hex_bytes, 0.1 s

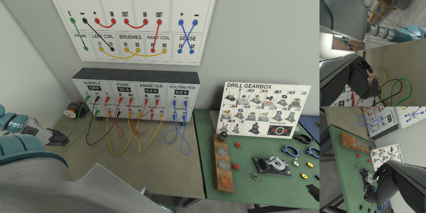R 487 462 38, 37 92 14, -35 0 94, 11, tips 18 28 106, 17 66 108, 6 43 74. L -401 462 266, 29 84 46, -84 0 54, 12, tips 17 -28 106, 18 -66 108, 6 -44 74. Base. Head 29 46. Camera 624, 0 72 70, 100 0 0

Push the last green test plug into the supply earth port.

done
